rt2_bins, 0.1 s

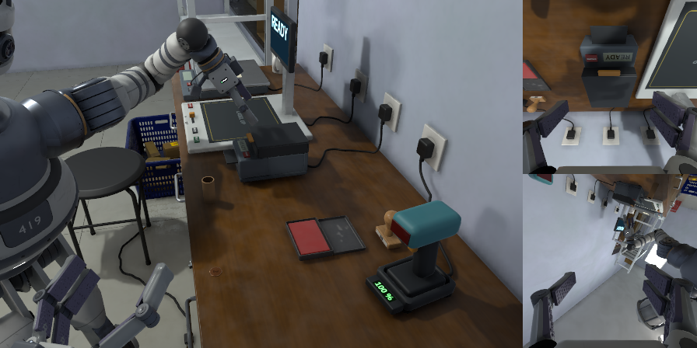R 451 -74 277, -27 94 20, -93 -20 -32, 104. L 214 520 173, 38 38 -85, -71 71 0, 120. Camera 742 -250 601, -45 70 -55, 84 54 -1

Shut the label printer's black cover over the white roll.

0 128 128 128 128 128 128 34 127 127 132 128 128 128 0
